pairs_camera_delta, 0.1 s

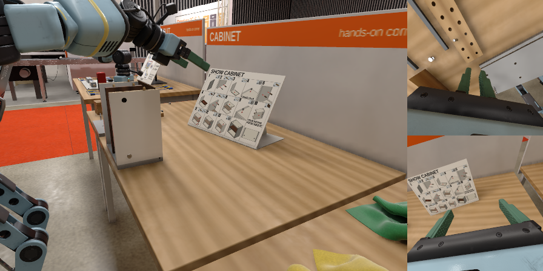R -28 -200 738, 72 32 62, 55 28 -79, 104. L -397 -184 1337, -1 94 33, -26 31 -91, 20. Base. Camera 1139, 1 -94 -33

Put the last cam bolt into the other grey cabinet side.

R: position x=+0 y=+0 z=+0 | L: position x=+28 y=-4 z=+19 rotation rx=+0.6 ry=-15.9 rz=-6.1 | base forward=+0 left=+0 turn_left=+0.0
